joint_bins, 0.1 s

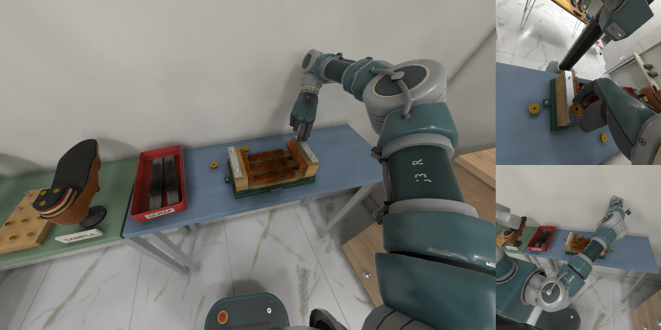R joints 108 25 -135 40 148 -113 -149, 584 -258 925, 0 0 -100, -91 41 0, 22, tips 15 28 124, 24 64 125, 6 66 125, -10 43 56, -22 41 51. Torso joints 580. Base. Camera 133 -12 1299, 66 -7 -75, -11 -99 0

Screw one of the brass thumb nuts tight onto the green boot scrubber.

127 129 131 128 126 128 129 18 128 128 128 128 128 128 128 128 128 128 128 128 128 128 128 128 128 128 128
